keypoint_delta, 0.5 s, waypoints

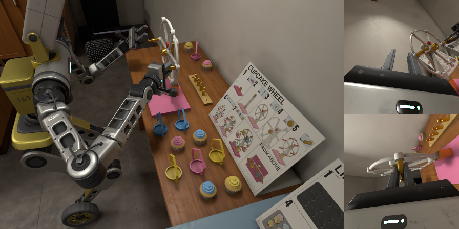R -15 508 788, 42 10 90, 3 99 -13, 14. L -136 509 1123, 64 -64 -43, 2 58 -82, 32. Base. Camera 768, 0 70 72, 100 0 0

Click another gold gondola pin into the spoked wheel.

R503503502504512496503484499 L501500500 B500500500
